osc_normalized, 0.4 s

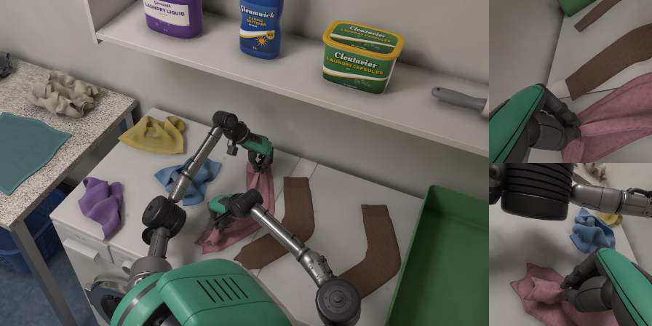R 437 312 902, 0 0 -100, 18 98 0, 0, tips 14 41 125, 21 52 126, 3 50 125, -13 47 121, -28 49 110. L 685 373 901, 1 -1 -100, -69 72 -1, 0, tips 16 -38 125, 22 -51 126, 6 -49 126, -12 -47 122, -27 -49 110. Base. Camera -160 -311 2066, 52 46 -72, 67 -74 0

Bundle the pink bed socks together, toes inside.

[-0.017, -0.007, -0.046, 0.000, 0.000, 0.000, 1.00, 0.000, 0.000, 0.000, 0.000, 0.000, 0.000, 0.000, 0.000, 0.000, 0.000, 0.000, 0.000, 0.000, 0.000, 0.000, -0.017, -0.009, -0.039, 0.000, 0.000, 0.000, 1.00, 0.000, 0.000, 0.000, 0.000, 0.000, 0.000, 0.000, 0.000, 0.000, 0.000, 0.000, 0.000, 0.000, 0.000, 0.000, 0.000, 0.000, 0.000]
